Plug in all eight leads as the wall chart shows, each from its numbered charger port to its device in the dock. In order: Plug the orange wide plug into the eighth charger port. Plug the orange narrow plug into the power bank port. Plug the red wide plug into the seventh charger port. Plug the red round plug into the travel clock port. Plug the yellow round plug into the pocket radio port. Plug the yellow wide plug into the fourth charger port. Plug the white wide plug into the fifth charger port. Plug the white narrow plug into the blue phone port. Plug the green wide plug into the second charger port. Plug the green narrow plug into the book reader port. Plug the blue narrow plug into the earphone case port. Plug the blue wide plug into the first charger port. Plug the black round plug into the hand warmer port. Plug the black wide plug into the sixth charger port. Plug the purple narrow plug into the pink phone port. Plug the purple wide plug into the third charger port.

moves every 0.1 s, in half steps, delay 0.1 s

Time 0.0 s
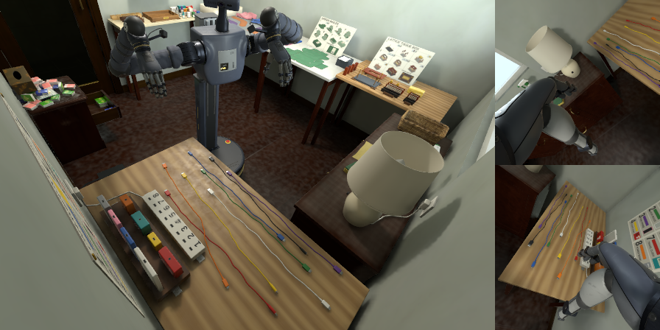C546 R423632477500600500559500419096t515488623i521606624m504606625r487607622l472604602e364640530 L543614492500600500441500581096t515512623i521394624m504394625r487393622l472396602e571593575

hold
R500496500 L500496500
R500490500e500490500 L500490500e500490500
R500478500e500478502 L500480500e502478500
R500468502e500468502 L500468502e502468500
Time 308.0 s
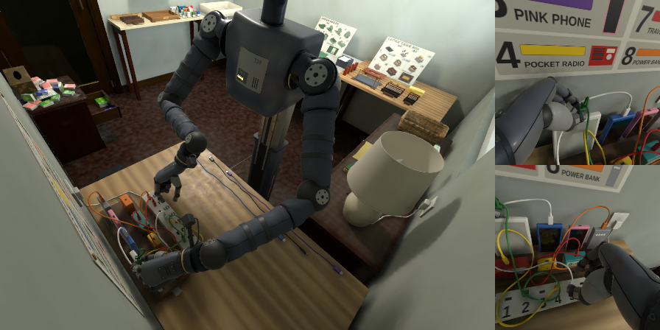C546 R451675371507593463402499481013t515527624i515567625m506543574r490541566l479539560e437640465 L447669314439568542569518571000t516458624i516439626m507455562r490457555l478458550e561629349

L496498494519498485500
L498498494515498487500
L498498496511498491500
L498500500506500496500
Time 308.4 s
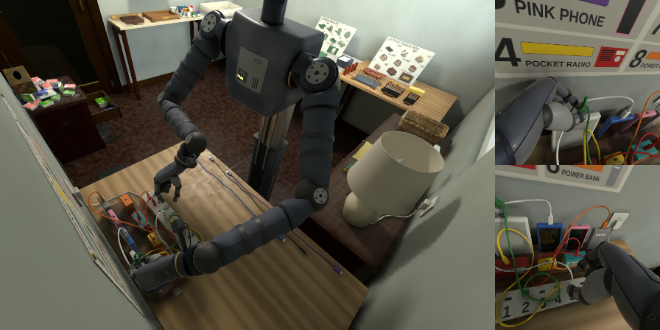C546 R451676371507593463402499481013t515527624i515567625m506543574r490541566l479539560e437640465 L446669313445567550568502573000t516458624i516439626m507455562r490457555l478458550e558625346

L500500500
hold
hold
hold
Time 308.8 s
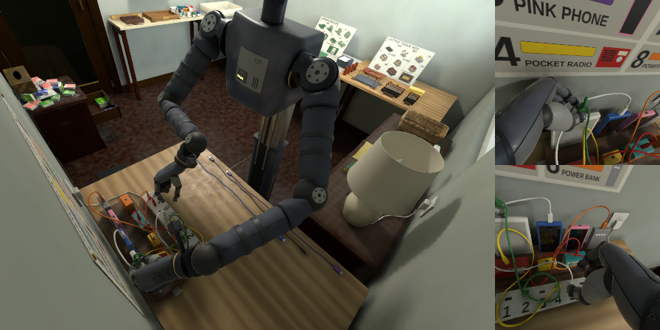C546 R451675371507593463402499481013t515527624i515567625m506543574r490541566l479539560e437640465 L446669313446567552568499573000t516459624i516439626m507455562r490457555l478458550e557624345

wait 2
L500502500
L500504500
L502508502
L502510502
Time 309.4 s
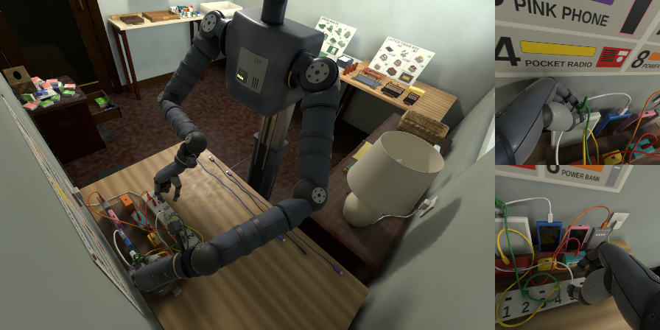C546 R451675371507593463402499481013t515527624i515567625m506543574r490541566l479539560e437640465 L446669313446567552568499573000t516458624i516439626m507455562r490457555l478458550e557624345

L502512502t500490496i501511496
L502514502t500488496i502513496
Lt500486495i502515495
Lt499484494i502516494
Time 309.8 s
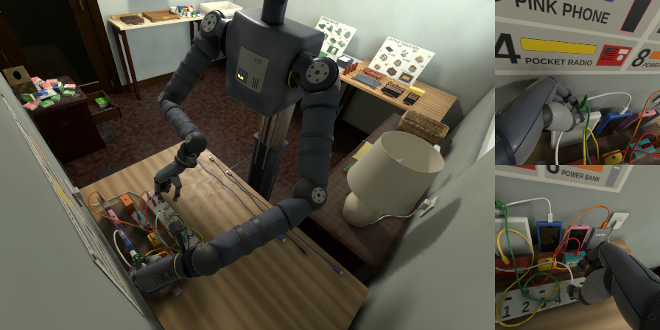C546 R451675371507593463402499481013t515527624i515567625m506543574r490541566l479539560e437640465 L446670313446566551568499573000t517458624i516440626m507455562r490457555l478458550e557625346

Lt499483493i502518493
Lt500481492i503520492
hold
Lt501476488i505525489
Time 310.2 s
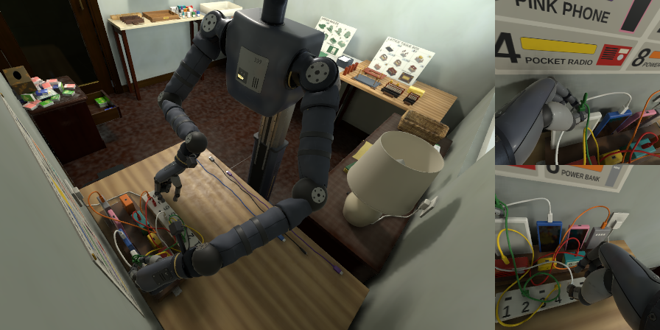C546 R451675371507593463402499481013t515527624i515567625m506543574r490541566l479539560e437640465 L446670313446566551568499573000t518458624i515440625m507455562r490457555l478458550e557625346

Lt500474488i505526489
L502512502i505527488
L502516504
L504520506
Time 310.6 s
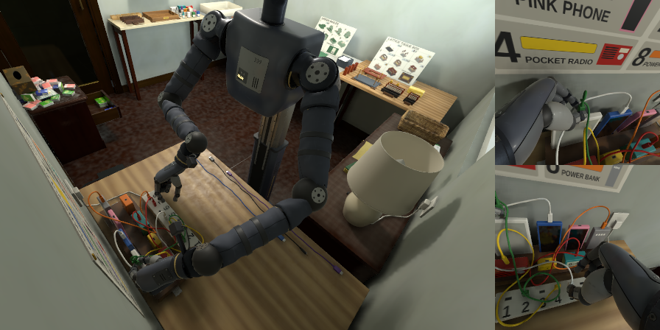C546 R451675371507593463402499481013t515527624i515567625m506543574r490541566l479539560e437640465 L446670313446566551568499573000t519457624i515439626m507455562r490457555l478458550e557625346

L504522506
L502524504
L500526504
L500526504
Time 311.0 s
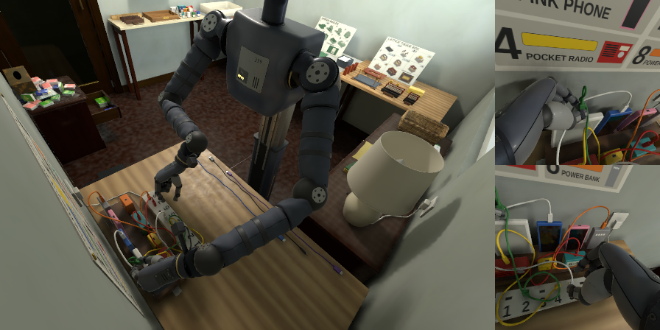C546 R452675371506593463402499481013t515527624i515567625m506543574r490541566l479539560e437640465 L447671314445566551568500573000t522455624i516439626m507455562r490457555l478458550e557626347

hold
hold
hold
hold
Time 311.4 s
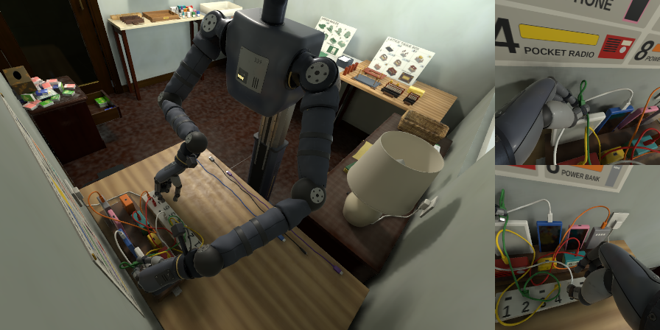C546 R451675371507593463402499481013t515527624i515567625m506543574r490541566l479539560e437640465 L447674314446566552568499573000t530450621i516442625m507455562r490457555l478458550e557627347

Lt487485492
Lt486489495i503518492
Lt485494498i502513495
Lt484499500i501508497
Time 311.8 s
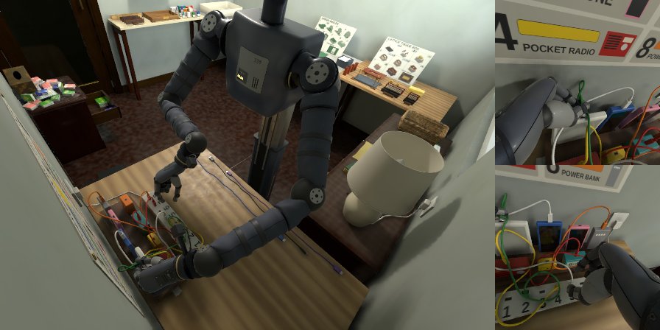C546 R451675371507593463402499481013t515527624i515567625m506543574r490541566l479539560e437640465 L447674314446567552568499573000t533447620i516444624m507455562r490457555l478458550e557627347

hold
Li502510496
Lt485494498i502513495
L500500500i502514495
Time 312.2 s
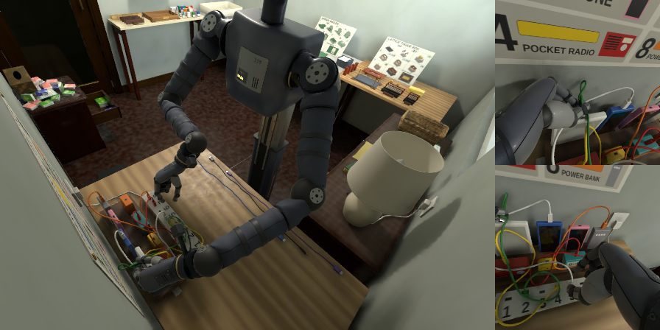C546 R451675371507593463402499481013t515527624i515567625m506543574r490541566l479539560e437640465 L447674314446567552568499573000t532449620i516443625m507455562r490457555l478458550e557627347

L500494500t485495498i502512495
L500488502t484502502i501505499
L502484502t484503502i501504499m500500501r500500501l501500501
L504486502t484503502i501504499m500500502
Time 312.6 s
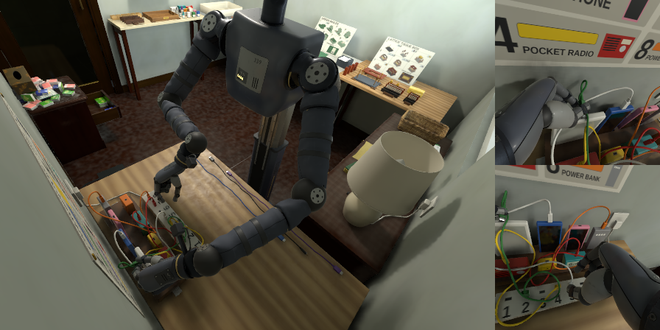C546 R451675371507593463402499481013t515527624i515567625m506543574r490541566l479539560e437640465 L447673314446567552568499573000t532449621i516443625m507455562r490457555l478458550e557626347

L504488504r500501502l501501502
L502492504m500501502
Lm500501502r500501502l500501502
Li501507498
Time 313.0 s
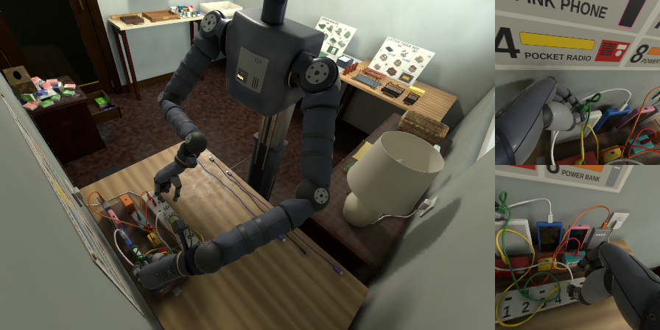C546 R451675371507593463402499481013t515527624i515567625m506543574r490541566l479539560e437640465 L448671315446567551568499573000t518458625i516439626m507455564r490458558l479459552e559625346

Lm500500502
Lr500500501
Ll501500501
hold
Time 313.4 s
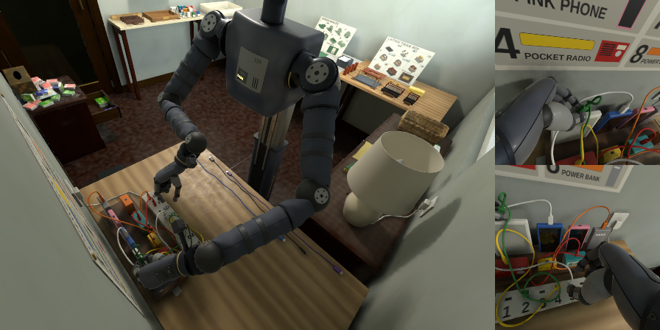C546 R451675371507593463402499481013t515527624i515567625m506543574r490541566l479539560e437640465 L448670315446567552568499573000t517458625i516439626m507456567r490458559l478460553e559625346

hold
hold
Lm500500501
hold
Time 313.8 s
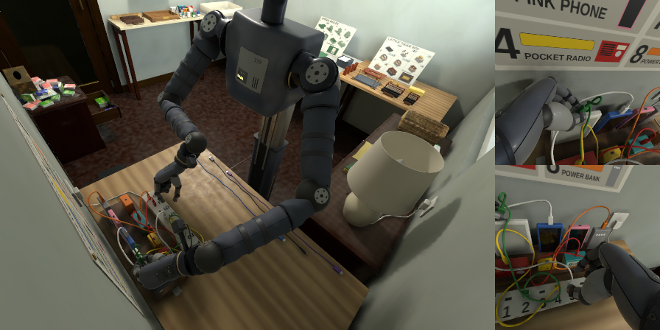C546 R451675371507593463402499481013t515527624i515567625m506543574r490541566l479539560e437640465 L448670315446567552568499573000t517458625i516439626m507456567r490458560l479460554e559625346

hold
hold
hold
hold
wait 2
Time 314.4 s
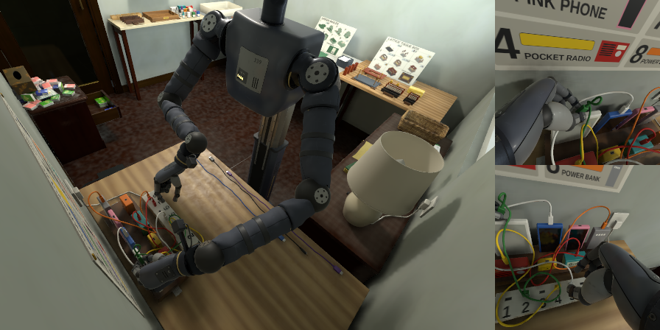C546 R451675371507593463402499481013t515527624i515567625m506543574r490541566l479539560e437640465 L448670315446567552568499573000t516458625i516439626m507456568r490458560l479460554e559625346

hold
hold
hold
hold
hold
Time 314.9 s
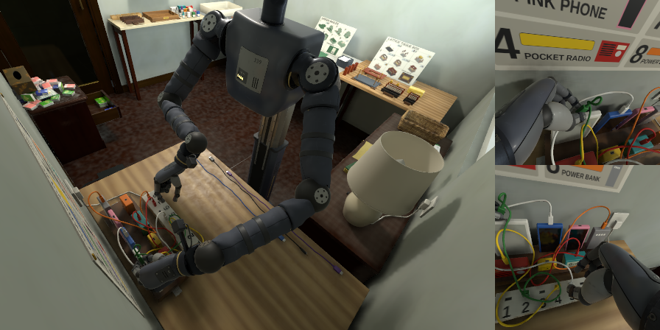C546 R451675371507593463402499481013t515527624i515567625m506543574r490541566l479539560e437640465 L448670315446567552568499573000t516458625i516439626m507456568r490458560l479460554e559625346

R499472492494490496500t500498500i500501500e480488503 L502498502
R497446480490480493500t500497500i500502500 L504496506502500502500
R490436467485476491500 L504496506508500505500
R485444453483474489500 L502496502513500511500
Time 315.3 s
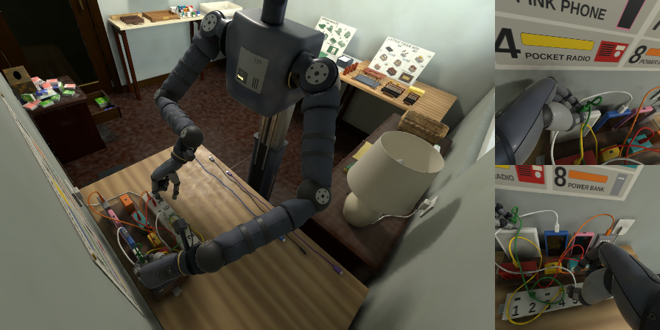C546 R451668367513591460404501472016t515525624i515568626m506543574r490541566l479539560e433637465 L448670316446566552568499573000t516458625i516439626m507456568r490458560l479460554e560625346

R478454439483472489500 L500496500513500513500
R476464431481472489500e473470490 L500496500511500511500
R476472431481474489500 L500498502507500508500
R476480433483476489500 L500500500
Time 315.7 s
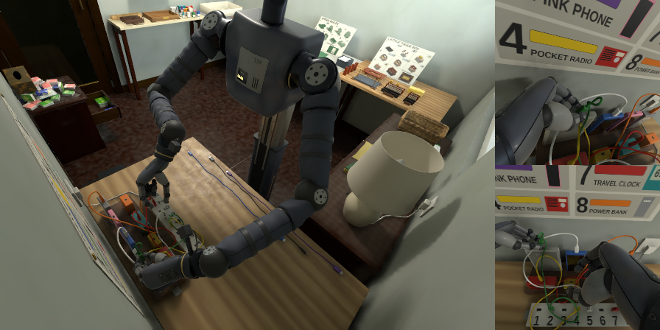C546 R448659354529583453412504453017t515524624i515569626m506543574r490541566l479539560e428632464 L448669316441556558569498573000t516458625i516439626m507456568r490458560l479460554e560628348

R476490437488482493500
R478496439492488497500
R480502441494490496500
R480506441494490496500
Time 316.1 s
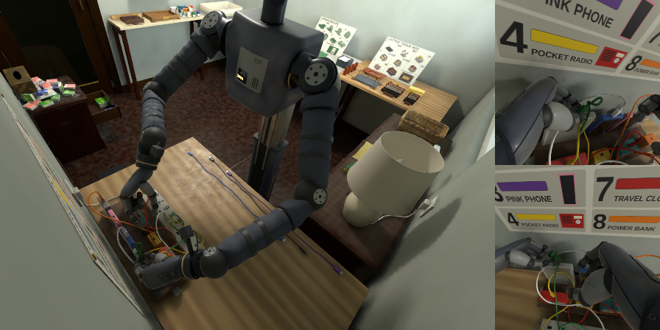C546 R443657341539578451419504442017t515524624i515569626m506543574r490541566l479539560e427628458 L448669316440556558568498573000t516459625i516439626m507456568r490458560l479460554e559629349

R478510441494492496500
R480510443494492496500e511476455
R481510449494492498500e509474457
R483508457496494498500
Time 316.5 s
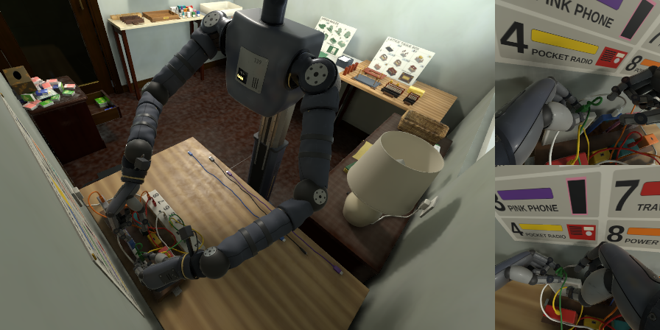C546 R439658328545575451423504436017t515524624i515569626m506543574r490541566l479539560e429623449 L448669316440556558568498573000t516459625i516439626m507456568r490458560l479460554e559629349

R490506475
hold
hold
hold
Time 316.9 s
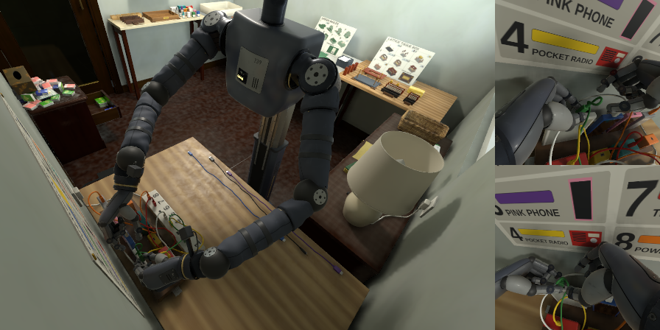C546 R438659323546574451425504435017t515524624i515569626m506543574r490541566l479539560e431620444 L448669316440556558568498573000t516459625i516439626m507456568r490458560l479460554e559629349

hold
hold
hold
hold
R510512493496500500500
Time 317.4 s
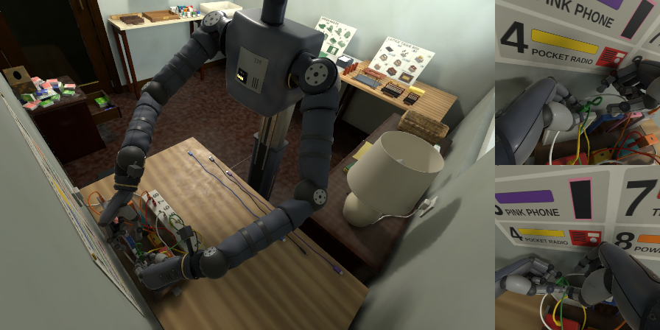C546 R438659324546574451424504435017t515524624i515569626m506543574r490541566l479539560e431620444 L448669316440556558568498573000t516459625i516439626m507456568r490458560l479460554e559629349

R519522487492500501500
R523524484492500501500
R517518485
R517518487498500500500
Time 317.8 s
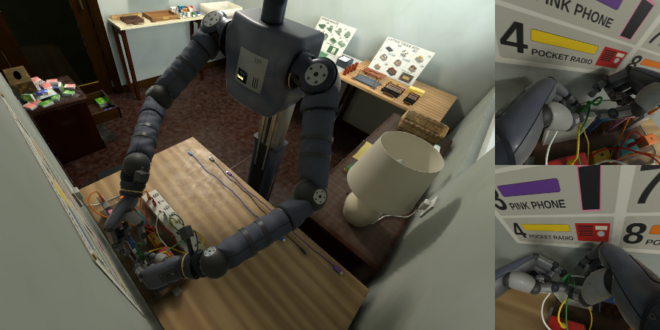C546 R441663321546572448424501434017t515524624i515569626m506543574r490541566l479539560e434623443 L448669316440556558568498573000t516459625i516439626m507456568r490458560l479460554e559629349

R513516489
R508510493l500499500
R502502496
hold
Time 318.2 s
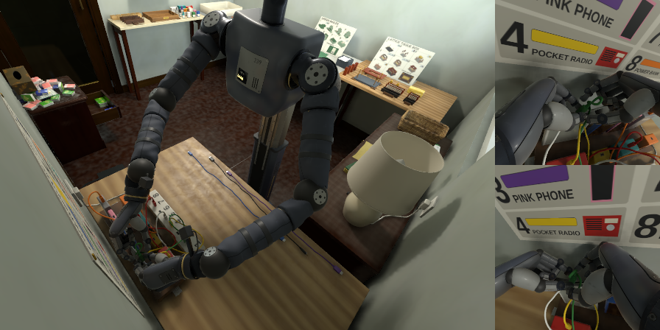C546 R443666319546572447424500434017t515524624i515569626m506543574r490541566l479539560e437624441 L448669316440556558568498573000t516459625i516439626m507456568r490458560l479460554e559629349

hold
hold
Rl500501500
hold
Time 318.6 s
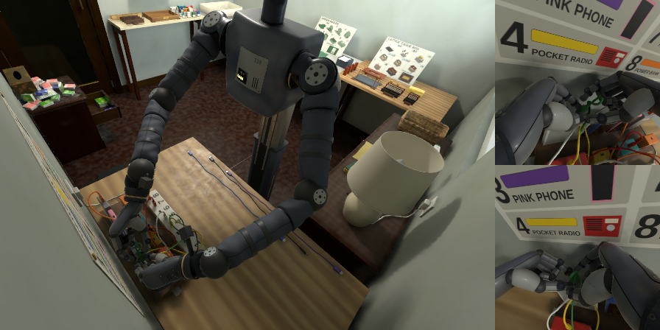C546 R443666319546572447424500434017t515524624i515569626m506543574r490541566l478538560e438624440 L448669316440556558568498573000t516459625i516439626m507456568r490458560l479460554e559629349

hold
hold
hold
hold
